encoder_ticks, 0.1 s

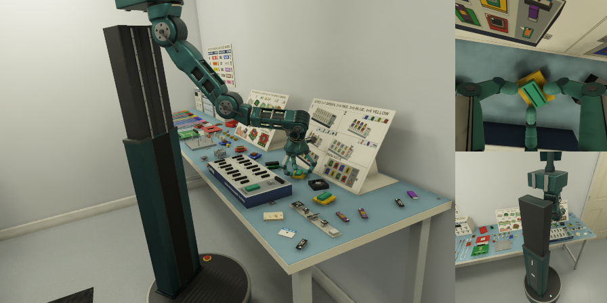R joints -13 29 53 38 -96 71, 483 161 14, 0 0 -100, 52 -85 0, 46, tips 0 -32 136, 27 15 137, -27 15 137. Torso joints 811. Base. Camera 858 -895 509, -52 79 -32, 85 51 -11
1901,2383,2646,2478,959,2853,46,0,-32,136,27,15,137,-27,15,137,811,0,0,2048

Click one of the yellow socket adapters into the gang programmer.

1901,2384,2643,2478,962,2850,46,0,-31,136,26,15,137,-26,15,137,811,0,0,2048
